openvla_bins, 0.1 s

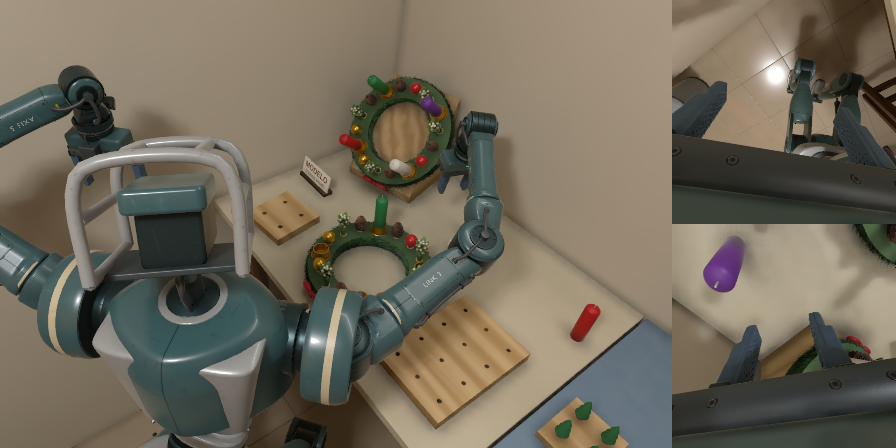R 292 -94 1239, -8 55 83, -97 16 -20, 50. L -445 -84 1000, -2 73 68, 98 14 -12, 110. Base. Camera 1716, 2 -73 -68

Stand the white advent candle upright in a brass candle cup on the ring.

129 127 126 129 126 127 117 128 128 128 128 128 128 255 128 128 128
